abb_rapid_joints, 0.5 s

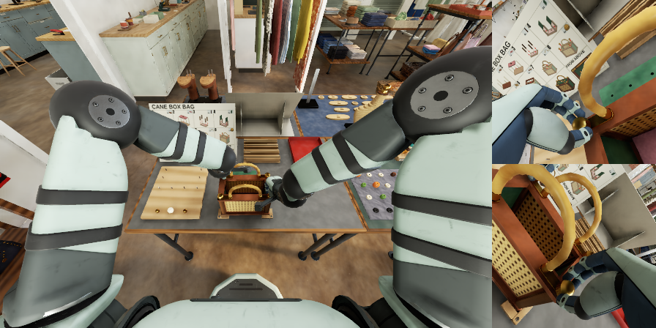R joints 140 1 31 134 29 26 13, 424 -90 147, -1 0 -100, 99 14 -1, 14, tips 11 27 104, 20 53 105, 5 53 104, -8 34 50. L joints 129 0 39 109 50 9 29, 514 91 147, -1 1 -100, -95 -31 0, 13, tips 15 -28 104, 20 -53 104, 5 -54 105, -8 -34 52. Torso joints 744. Base. Head 0 50. Camera 131 -1 680, 64 0 -77, 0 -100 0
T_ROB_R: MoveAbsJ [140.0,1.5,30.9,134.0,28.5,25.8,12.9], vmax, fine, tool0;
T_ROB_R: g_MoveTo 13.6;
T_ROB_R: Set_thumb [11.3,26.5,103.9];
T_ROB_R: Set_index [19.7,53.0,104.8];
T_ROB_R: Set_middle [5.3,52.5,104.2];
T_ROB_R: Set_ring [-8.2,33.6,50.2];
T_ROB_L: MoveAbsJ [128.7,-0.4,38.7,109.4,50.4,9.3,29.1], vmax, fine, tool0;
T_ROB_L: g_MoveTo 13.1;
T_ROB_L: Set_thumb [14.7,-27.9,103.6];
T_ROB_L: Set_index [19.5,-52.8,104.4];
T_ROB_L: Set_middle [4.7,-54.3,104.6];
T_ROB_L: Set_ring [-8.0,-33.9,51.9];
Set_torso [743.9];
Set_base [0.0,0.0,0.0];
Set_head [-0.1,50.4];

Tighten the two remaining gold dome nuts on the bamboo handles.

T_ROB_R: MoveAbsJ [133.1,-13.0,45.1,118.4,61.9,-7.2,71.1], vmax, fine, tool0;
T_ROB_R: g_MoveTo 0.0;
T_ROB_R: Set_thumb [15.3,39.3,100.0];
T_ROB_R: Set_index [18.9,47.0,102.8];
T_ROB_R: Set_middle [5.1,47.1,102.0];
T_ROB_R: Set_ring [-8.2,34.6,48.2];
T_ROB_L: MoveAbsJ [128.9,20.4,28.4,111.2,11.0,6.8,-42.7], vmax, fine, tool0;
T_ROB_L: g_MoveTo 0.0;
T_ROB_L: Set_thumb [12.6,-44.0,97.6];
T_ROB_L: Set_index [18.6,-45.4,102.4];
T_ROB_L: Set_middle [4.6,-45.9,101.6];
T_ROB_L: Set_ring [-8.0,-33.8,48.8];
Set_torso [745.7];
Set_base [0.0,0.1,0.0];
Set_head [0.1,50.4];
